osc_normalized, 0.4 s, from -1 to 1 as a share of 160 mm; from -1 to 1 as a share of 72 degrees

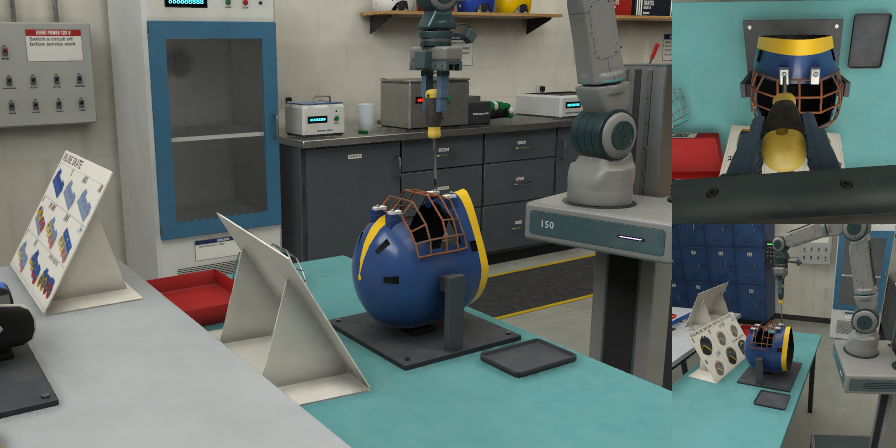R 447 -184 1222, 1 0 -100, 16 99 0, 31. Base. Camera 1719 821 1331, -68 -70 -22, -71 70 -1

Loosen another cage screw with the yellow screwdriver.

[-0.005, 0.000, -0.014, 0.000, 0.000, 0.000, 0.61, 0.000, 0.000, 0.000]
